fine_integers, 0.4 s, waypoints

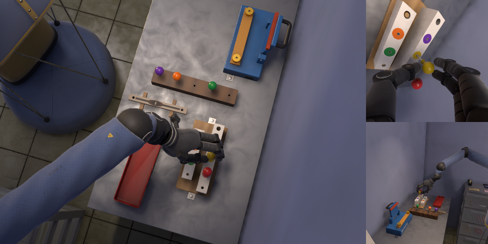R 846 27 915, 61 22 -76, 45 70 56, 25, tips 0 -24 177, 15 24 179, -15 22 178. Base. Camera 871 -127 2225, -11 14 -98, 81 59 -1
84593,2724,91474,8646,23767,5926,2462,0,-2391,17664,1517,2397,17878,-1517,2246,17783,0,0,0

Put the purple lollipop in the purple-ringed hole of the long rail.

83588,2378,92731,8753,23726,5902,3991,0,-3152,17664,1517,3017,17769,-1517,2972,17786,-1,1,-3
